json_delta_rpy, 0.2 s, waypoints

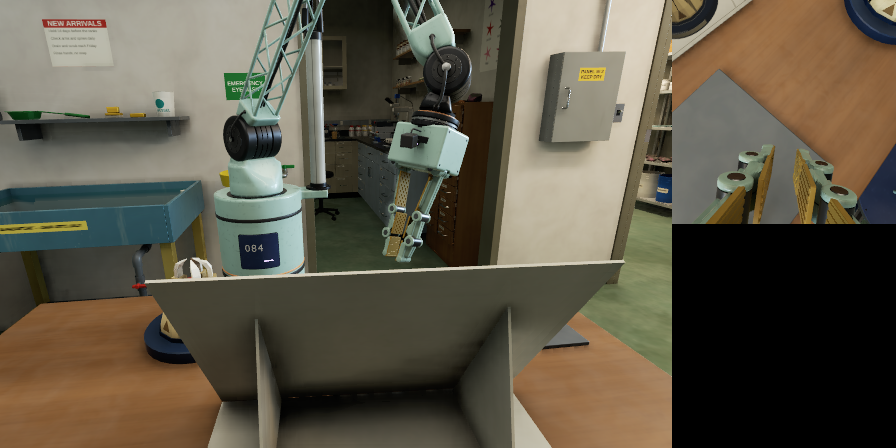R 594 316 134, 11 -29 -95, -85 -52 6, 23. Camera 1265 103 399, -95 12 -29, 13 99 -2

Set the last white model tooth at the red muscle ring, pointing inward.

{"arm": {"position": {"x": -11.3, "y": 58.6, "z": -5.4}, "rotation": {"roll": 2.0, "pitch": 0.1, "yaw": 15.7}}}
